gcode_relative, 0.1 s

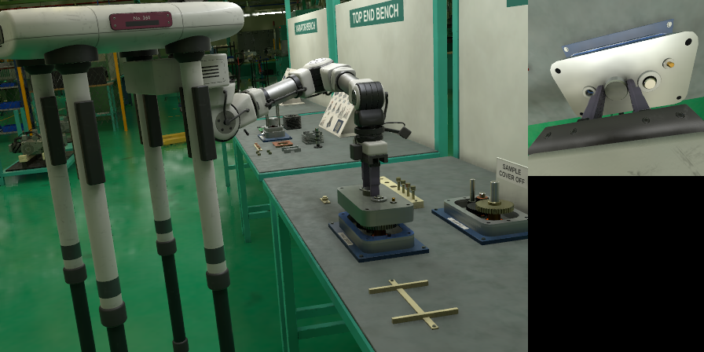R 451 -363 944, -2 0 -100, -41 -91 1, 40. Base. Camera -461 -1304 1309, 53 82 -23, 83 -56 -9

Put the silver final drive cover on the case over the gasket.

G91 G1 X0.0 Y0.0 Z-5.0 A0.0 B0.0 C0.0 S0.0
